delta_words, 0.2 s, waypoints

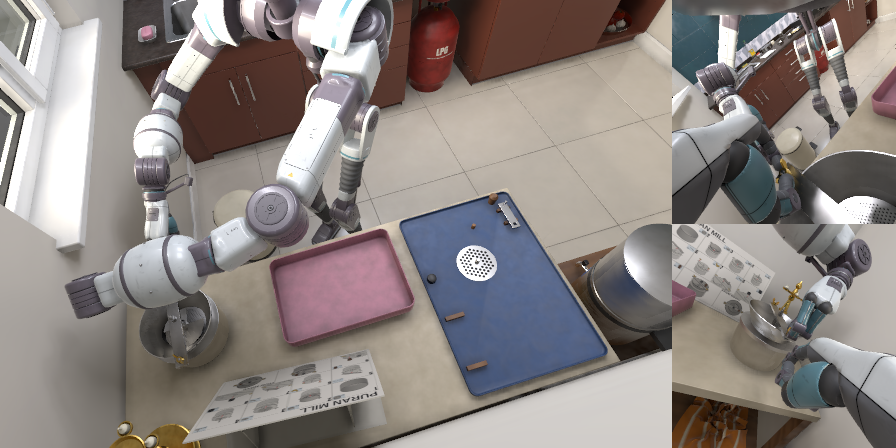R -604 1010 523, -1 97 -26, -5 -26 -97, 0, tips 45 96 117, 40 136 150, 8 50 80. L -574 957 393, 0 100 -1, -7 -1 -100, 2, tips 31 -43 133, 27 -74 135, 9 -56 79. Base. Camera 1113, -8 86 50, 100 9 0

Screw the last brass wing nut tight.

R right 0t500500500i500499500m500500500 L left 2 down 1 away 1 tipaway 0 open 1t499500500i500499500m500500500 B500500500
